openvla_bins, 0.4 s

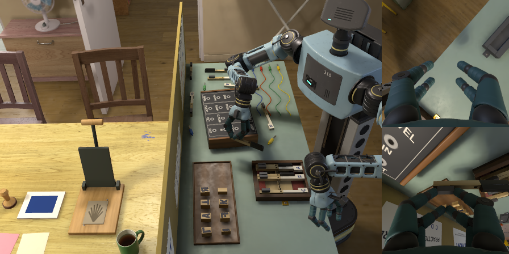R 184 36 1646, -18 92 35, 84 32 -43, 26, tips 19 -21 131, 19 22 131, -19 7 126, -19 -7 126. L 458 312 1313, 31 87 39, -77 47 -44, 42, tips 19 29 130, 19 -29 131, -19 -29 131, -19 29 131. Base. Camera 1264, -4 -74 -67

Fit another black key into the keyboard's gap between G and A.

181 177 84 126 77 81 26 128 128 128 128 128 128 128 128 128 128 128 128 128 128 128 128 128 128 97 128 128 128 128 128 128 128 128 128 128 128 128 128 128 128
